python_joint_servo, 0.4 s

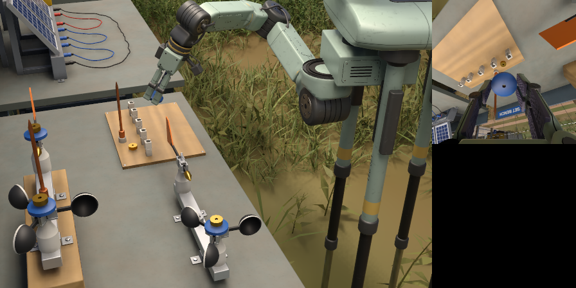R joints 77 109 -63 120 -83 89 -111, 683 -88 195, 45 -9 -89, 32 95 6, 48. Torso joints 600. Base. Camera 587 1330 859, -4 -86 -51, -100 5 -1
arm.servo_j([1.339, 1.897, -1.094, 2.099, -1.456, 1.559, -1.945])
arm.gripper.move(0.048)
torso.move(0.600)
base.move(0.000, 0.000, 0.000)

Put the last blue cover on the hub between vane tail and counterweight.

arm.servo_j([1.102, 1.956, -1.066, 2.018, -1.271, 1.643, -1.785])
arm.gripper.move(0.040)
